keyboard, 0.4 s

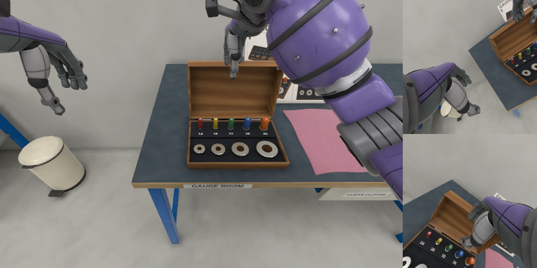R 77 218 457, 0 100 6, -5 -6 100, 51, tips 15 14 125, 21 79 125, 4 80 126, -12 80 122. L -239 186 282, -1 100 0, 0 0 -100, 61, tips 15 -9 125, 21 -84 125, 4 -85 125, -12 -85 122. Base. Head 0 46. Camera 1289, 0 72 70, 100 0 0

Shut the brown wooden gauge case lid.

R> d15 r13 w74 e2
